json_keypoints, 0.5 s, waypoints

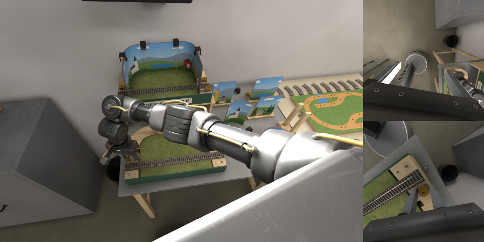R 519 47 80, 0 0 -100, 56 83 0, 31. L 330 401 498, 0 -1 -100, 82 -57 0, 110. Base. Head -23 52. Camera 119 -29 766, 57 -24 -79, -39 -92 0
{"right": {"points": [519.3, 47.3, 199.8, 504.5, 26.2, 79.8, 533.2, 68.5, 79.7]}, "left": {"points": [330.0, 401.5, 618.0, 383.3, 363.6, 498.2, 276.8, 438.1, 497.7]}, "base": [0.0, 0.0, 0.000], "head": [-0.403, 0.907]}

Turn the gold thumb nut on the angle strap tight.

{"right": {"points": [519.6, 47.0, 200.0, 518.6, 22.3, 79.9, 519.6, 72.9, 80.2]}, "left": {"points": [331.1, 401.0, 617.4, 383.9, 363.1, 497.4, 277.3, 437.6, 497.5]}, "base": [0.2, 0.0, 0.000], "head": [-0.401, 0.907]}
